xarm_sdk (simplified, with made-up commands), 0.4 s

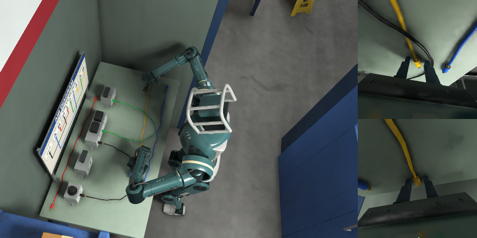R 415 -494 15, 3 -50 -86, 100 6 0, 32. L 364 215 15, 17 47 -87, -94 35 0, 36. Base. Camera 268 835 1910, -5 -49 -87, -97 -18 15
right.set_servo_cartesian([414.7, -494.4, 15.4, 179.8, 30.2, 93.4])
right.set_gripper_position(251)
left.set_servo_cartesian([364.2, 215.4, 15.3, -179.8, 29.9, -110.2])
left.set_gripper_position(282)
base.move(0.0, 0.0, 0.0)

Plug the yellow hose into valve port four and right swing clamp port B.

right.set_servo_cartesian([414.6, -494.4, 12.4, 179.7, 30.2, 93.3])
right.set_gripper_position(3)
left.set_servo_cartesian([364.3, 215.4, 12.4, -179.8, 30.0, -110.2])
left.set_gripper_position(4)
base.move(0.1, 0.0, 0.0)
